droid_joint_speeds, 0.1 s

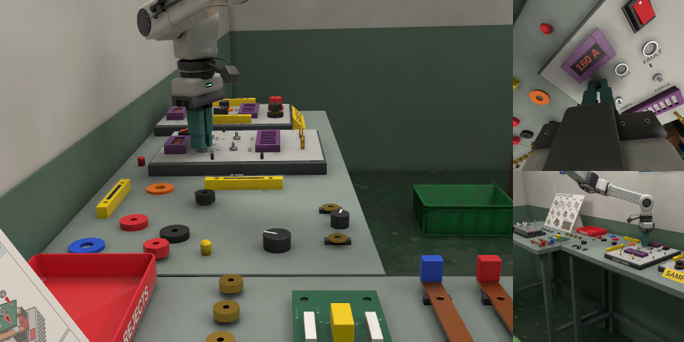R joints -17 60 95 64 -65 -73 -19, 809 -209 47, -1 0 -100, -56 -83 0, 11. Torso joints 568. Base. Camera 734 823 310, -3 -95 -30, -100 3 -3

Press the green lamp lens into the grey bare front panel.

[0.01, -0.03, 0.00, -0.03, 0.02, 0.03, 0.01, 1.00, -0.001, 0.000, 0.000, 0.00]
